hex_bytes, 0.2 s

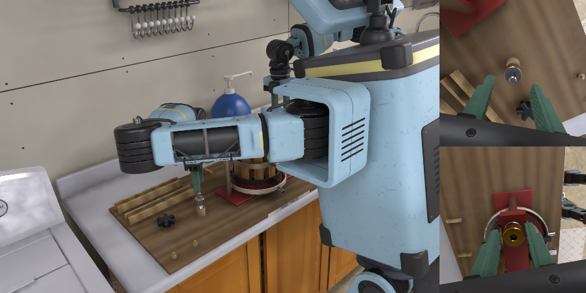R 181 427 1192, 1 100 0, 72 -1 -69, 33. L -108 553 953, 0 100 1, -12 1 -99, 48. Base. Camera 679, -3 42 91, 100 8 0

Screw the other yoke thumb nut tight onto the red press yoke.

80580C7FF8037EC27DB24800800800800800800916800800800
